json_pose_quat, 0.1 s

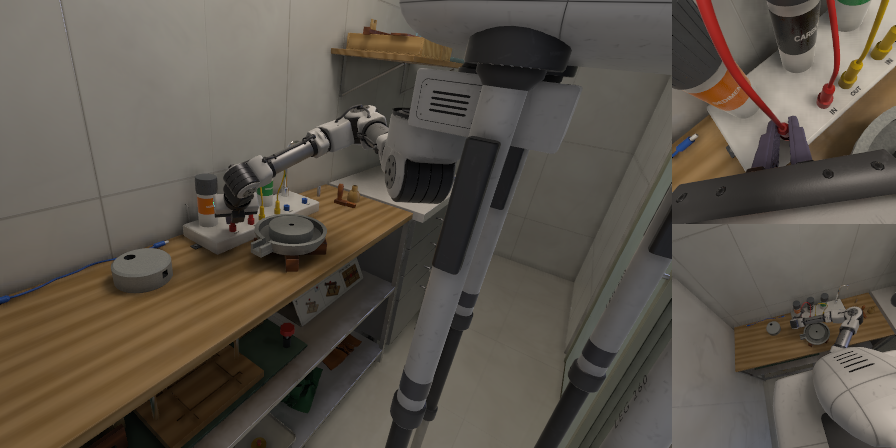R 759 -11 877, 57 -35 -75, -52 -85 0, 13. Base. Camera 29 607 1325, 47 -77 -43, -82 -56 10
{"arm": {"position": [0.759, -0.011, 0.877], "rotation": [0.096, 0.900, -0.254, 0.341], "gripper": 0.013}, "base": [0.000, 0.000, 0.000]}

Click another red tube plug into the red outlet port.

{"arm": {"position": [0.759, -0.012, 0.858], "rotation": [0.093, 0.905, -0.254, 0.329], "gripper": 0.000}}
